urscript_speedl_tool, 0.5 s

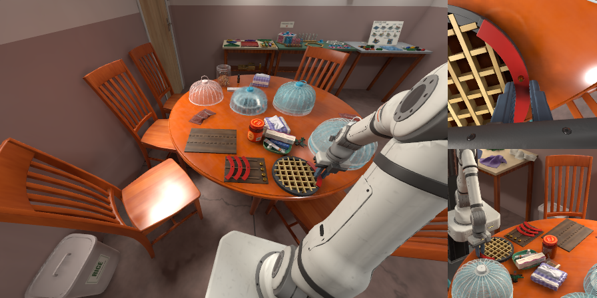R 426 563 368, 0 100 0, 98 0 -21, 18. Camera 597, 0 73 68, 100 0 0

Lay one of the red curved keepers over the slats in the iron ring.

speedl(in_tool([0.000, 0.000, 0.003, 0.00, 0.00, 0.00]), a=5)
rq_move(179)
